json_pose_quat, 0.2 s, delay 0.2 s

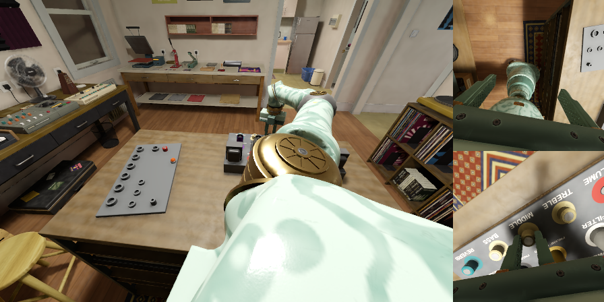R 87 -802 92, 0 -1 -100, -99 11 0, 23. L 409 13 375, 0 0 -100, 0 -100 0, 110. Base. Head -72 39. Camera 75 -73 543, 24 -74 -63, -95 -31 0
{"right": {"position": [0.087, -0.802, 0.092], "rotation": [0.004, 0.666, -0.746, 0.002], "gripper": 0.023}, "left": {"position": [0.409, 0.013, 0.375], "rotation": [0.001, 1.000, 0.000, 0.001], "gripper": 0.110}, "base": [0.000, 0.000, 0.000], "head": [-1.257, 0.682]}

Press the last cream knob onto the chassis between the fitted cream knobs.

{"right": {"position": [0.087, -0.802, 0.075], "gripper": 0.000}, "left": {"position": [0.409, 0.013, 0.376]}}
